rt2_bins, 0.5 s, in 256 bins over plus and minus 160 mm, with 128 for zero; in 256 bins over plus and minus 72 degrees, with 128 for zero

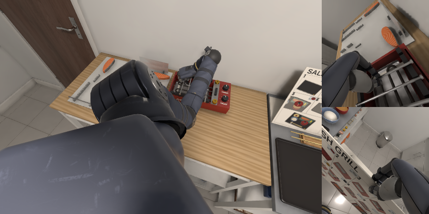R 417 -375 384, -16 14 -98, 73 -65 -21, 0, tips 15 39 125, 22 54 125, 5 50 126, -12 46 121, -27 50 109. L 370 580 91, 0 0 -100, 86 -52 0, 0, tips 16 -39 125, 17 -54 126, 6 -44 64, -10 -42 57, -22 -41 52. Base. Head 73 56. Camera 72 67 696, 17 53 -83, 95 -30 0

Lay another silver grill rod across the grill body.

0 128 128 128 128 128 128 255 128 128 128 128 128 128 128 128 128 128 128 128 128 128 128 128 128 120 128 128 130 255 129 128 128 128 128 128 128 128 128 128 128 128 128 128 128 128 128 128 128 128
